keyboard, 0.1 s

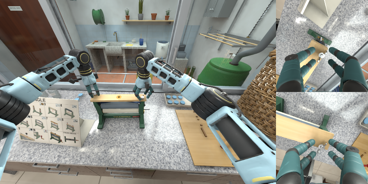R 30 377 410, 0 100 1, 94 0 35, 33, tips 18 -25 131, 19 24 131, -19 25 131, -19 -24 131. L -273 377 438, 1 100 0, -50 1 87, 33, tips 19 25 131, 19 -24 131, -19 -25 131, -19 25 131. Base. Camera 631, 0 65 76, 100 0 0

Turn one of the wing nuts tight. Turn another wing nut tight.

R> q13 L> q13 x1
